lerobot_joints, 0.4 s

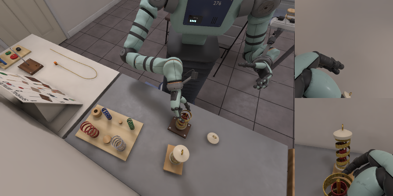R joints 43 33 -41 111 38 -83 128, 536 -41 165, 30 63 -71, 90 -44 -1, 28, tips 13 12 105, 13 68 105, 5 38 54. L joints 1 24 -4 141 46 -38 100, 413 152 310, 39 -91 14, -92 -39 -1, 81, tips 13 10 103, 18 -89 104, 3 -89 105. Torso joints 269. Camera 784 -149 681, -51 -11 -85, -16 99 -3
{"right_j1.pos": 42.7, "right_j2.pos": 32.7, "right_j3.pos": -40.6, "right_j4.pos": 111.1, "right_j5.pos": 38.4, "right_j6.pos": -83.1, "right_j7.pos": 128.1, "right_grip.pos": 35, "right_thumb_x.pos": 12.8, "right_thumb_y.pos": 11.9, "right_thumb_z.pos": 104.7, "right_index_x.pos": 12.9, "right_index_y.pos": 67.8, "right_index_z.pos": 105.3, "right_middle_x.pos": 5.2, "right_middle_y.pos": 37.8, "right_middle_z.pos": 53.8, "left_j1.pos": 0.6, "left_j2.pos": 23.9, "left_j3.pos": -3.7, "left_j4.pos": 140.7, "left_j5.pos": 45.7, "left_j6.pos": -38.4, "left_j7.pos": 100.4, "left_grip.pos": 100, "left_thumb_x.pos": 12.7, "left_thumb_y.pos": 10.3, "left_thumb_z.pos": 103.3, "left_index_x.pos": 17.8, "left_index_y.pos": -89.0, "left_index_z.pos": 104.3, "left_middle_x.pos": 3.4, "left_middle_y.pos": -89.5, "left_middle_z.pos": 105.3, "t1.pos": 269.4}

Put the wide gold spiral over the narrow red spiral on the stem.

{"right_j1.pos": 42.4, "right_j2.pos": 32.7, "right_j3.pos": -40.7, "right_j4.pos": 110.9, "right_j5.pos": 37.9, "right_j6.pos": -82.5, "right_j7.pos": 128.0, "right_grip.pos": 41, "right_thumb_x.pos": 13.3, "right_thumb_y.pos": 8.0, "right_thumb_z.pos": 104.8, "right_index_x.pos": 12.7, "right_index_y.pos": 71.6, "right_index_z.pos": 105.3, "right_middle_x.pos": 5.2, "right_middle_y.pos": 37.3, "right_middle_z.pos": 54.2, "left_j1.pos": 0.7, "left_j2.pos": 23.9, "left_j3.pos": -3.7, "left_j4.pos": 140.7, "left_j5.pos": 45.7, "left_j6.pos": -38.4, "left_j7.pos": 100.4, "left_grip.pos": 100, "left_thumb_x.pos": 12.7, "left_thumb_y.pos": 10.2, "left_thumb_z.pos": 103.3, "left_index_x.pos": 17.8, "left_index_y.pos": -89.0, "left_index_z.pos": 104.3, "left_middle_x.pos": 3.4, "left_middle_y.pos": -89.5, "left_middle_z.pos": 105.3, "t1.pos": 269.4}
